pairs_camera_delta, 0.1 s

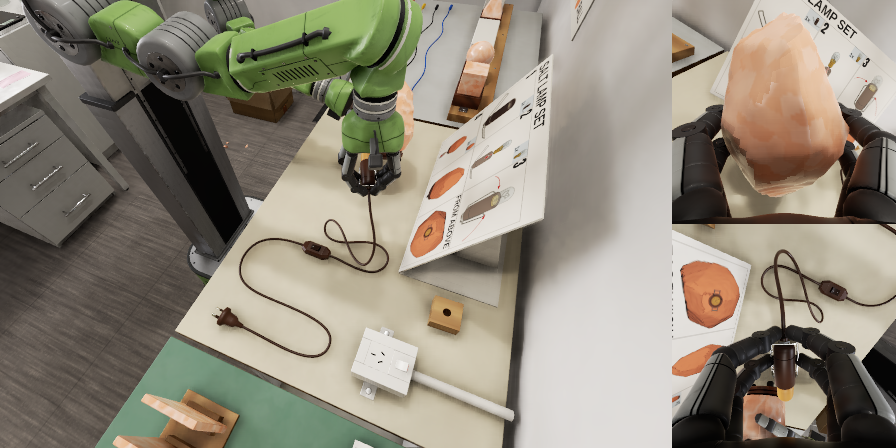R 58 -75 566, 3 58 82, -100 2 3, 2, tips 18 -9 147, 18 9 147, -18 20 148, -18 -20 149. L 119 -229 706, 89 45 0, -21 41 -88, 90, tips 19 56 147, 18 -50 146, -18 -57 147, -18 58 148. Base. Camera 590, -4 -58 -82

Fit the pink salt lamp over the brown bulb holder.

R: position x=-1 y=-4 z=+2 rotation rx=+0.0 ry=+0.1 rz=+0.0 grip=-1 thumb thumb_x=+0 thumb_y=+0 thumb_z=+0 index index_x=+0 index_y=-1 index_z=-1 middle middle_x=+0 middle_y=-12 middle_z=-4 ring ring_x=+0 ring_y=+13 ring_z=-4 | L: position x=-11 y=-5 z=-7 rotation rx=-11.1 ry=-4.5 rz=-0.7 grip=-15 thumb thumb_x=+0 thumb_y=-29 thumb_z=-1 index index_x=+0 index_y=+41 index_z=-6 middle middle_x=+0 middle_y=+48 middle_z=-6 ring ring_x=+0 ring_y=-45 ring_z=-5 | base forward=+0 left=+0 turn_left=+0.0
